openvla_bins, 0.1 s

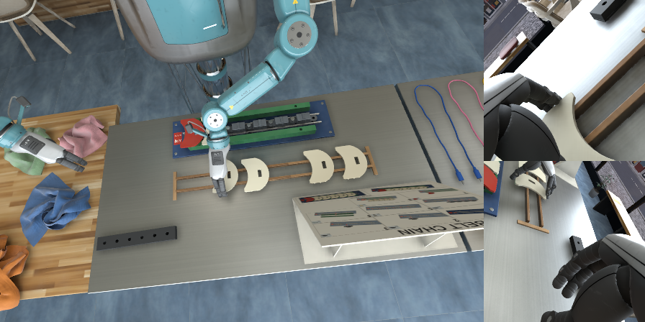R -489 3 680, 10 36 93, 86 43 -26, 27, tips 15 26 124, 23 68 125, 6 68 125. L -67 50 764, 9 37 92, -5 -92 38, 96, tips 15 18 121, 21 -110 122, 4 -108 125. Base. Camera 736, -10 -37 -93

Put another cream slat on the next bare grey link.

128 128 128 128 128 128 74 128 128 128 128 128 128 128 128 128 128 128 128 128 128 128 251 128 128 128 128 128 128 128 128 128 128 128 128
